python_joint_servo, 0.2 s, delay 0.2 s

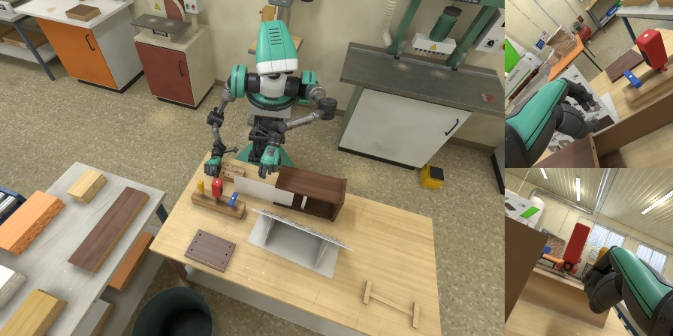R joints 26 28 -14 105 -23 -26 63, 684 -241 104, 83 12 -54, 55 -18 82, 0, tips 21 44 81, 17 48 125, 6 44 74, -10 40 66, -23 39 60. L joints 119 19 -93 71 -111 61 -135, 705 7 243, 22 -1 -98, -95 24 -21, 22, tips 15 -28 124, 24 -66 126, 7 -65 125, -10 -40 66, -21 -39 59. Torso joints 174. Base. Camera 1410 3 1209, -60 -5 -80, -11 99 3
right.servo_j([0.449, 0.497, -0.241, 1.825, -0.400, -0.446, 1.106])
right.gripper.move(0.000)
right.move_thumb(0.021, 0.044, 0.081)
right.move_index(0.017, 0.048, 0.125)
right.move_middle(0.006, 0.044, 0.074)
right.move_ring(-0.010, 0.040, 0.066)
right.move_little(-0.023, 0.039, 0.060)
left.servo_j([2.074, 0.329, -1.625, 1.234, -1.935, 1.062, -2.359])
left.gripper.move(0.022)
left.move_thumb(0.015, -0.028, 0.124)
left.move_index(0.024, -0.066, 0.126)
left.move_middle(0.007, -0.065, 0.125)
left.move_ring(-0.010, -0.040, 0.066)
left.move_little(-0.021, -0.039, 0.059)
torso.move(0.174)
base.move(0.000, 0.000, 0.000)

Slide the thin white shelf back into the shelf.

right.servo_j([0.309, 0.071, -0.148, 1.782, -1.160, -0.257, 1.245])
right.move_index(0.017, 0.049, 0.125)
right.move_middle(0.007, 0.043, 0.075)
right.move_ring(-0.010, 0.041, 0.067)
left.servo_j([2.072, 0.327, -1.626, 1.233, -1.936, 1.061, -2.358])
left.move_little(-0.022, -0.039, 0.059)
